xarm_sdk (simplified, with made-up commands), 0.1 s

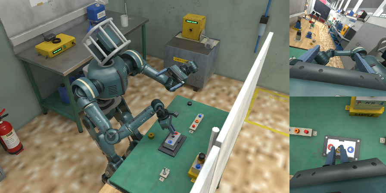R 538 9 958, 42 20 -89, 44 -90 1, 15. L 442 45 1254, -26 -96 -7, -93 22 30, 110. Base. Camera 1034 -831 2007, -50 59 -63, 78 63 -3
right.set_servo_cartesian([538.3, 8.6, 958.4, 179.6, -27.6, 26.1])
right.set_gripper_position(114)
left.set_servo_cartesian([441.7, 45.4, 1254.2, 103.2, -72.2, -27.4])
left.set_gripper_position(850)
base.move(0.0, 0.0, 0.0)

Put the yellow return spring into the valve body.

right.set_servo_cartesian([541.2, 6.0, 953.9, 179.6, -27.6, 26.1])
right.set_gripper_position(2)
base.move(-0.2, 0.1, 0.0)
